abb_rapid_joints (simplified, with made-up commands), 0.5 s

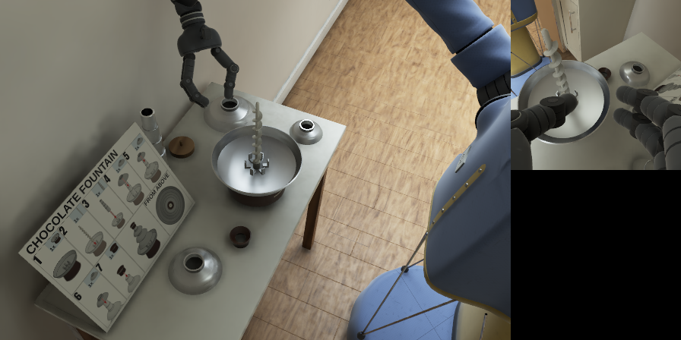R joints 123 25 -121 81 -55 76 118, 779 -27 304, -49 54 -69, 72 69 3, 45, tips 0 -35 176, 15 33 178, -15 33 178. Torso joints 458. Base. Camera 383 846 1169, 20 -60 -77, -95 -32 1
MoveAbsJ [122.6,25.1,-120.9,80.6,-54.7,76.1,117.8], v10, fine, tool0;
g_MoveTo 45.3;
Set_thumb [0.0,-34.5,176.2];
Set_index [15.2,33.4,177.7];
Set_middle [-15.2,33.1,177.9];
Set_torso [458.4];
Set_base [0.0,0.0,0.0];

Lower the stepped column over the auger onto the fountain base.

MoveAbsJ [130.6,12.7,-131.2,74.4,-57.3,69.3,113.4], v150, fine, tool0;
g_MoveTo 45.0;
Set_thumb [0.0,-34.7,176.1];
Set_index [15.2,33.5,177.7];
Set_middle [-15.2,33.3,177.9];
Set_base [0.0,0.1,0.0];
